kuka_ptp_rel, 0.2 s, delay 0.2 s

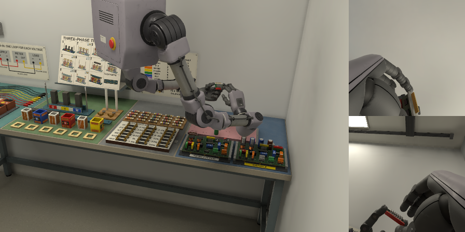R joints 16 9 62 135 -89 -104, 485 -70 256, 22 97 -3, 2 3 100, 23, tips 15 28 124, 22 66 125, 5 66 125, -11 40 66, -27 38 60. L joints 14 -3 69 113 -72 20, 499 -11 272, -23 -75 62, -87 44 21, 24, tips 15 -18 125, 23 -71 126, 5 -44 66, -12 -41 59, -28 -40 53. Torso joints 608. Base. Camera -618 -1195 844, 53 74 -42, 82 -57 3

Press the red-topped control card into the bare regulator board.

R: PTP_REL {A1 2.54, A2 -1.94, A3 -6.45, A4 4.08, A5 -3.03, A6 -2.75}
R: GRIP(22.5)
L: PTP_REL {A1 0.11, A2 0.06, A3 -1.41, A4 4.23, A5 -1.15, A6 2.91}
L: GRIP(9.2)
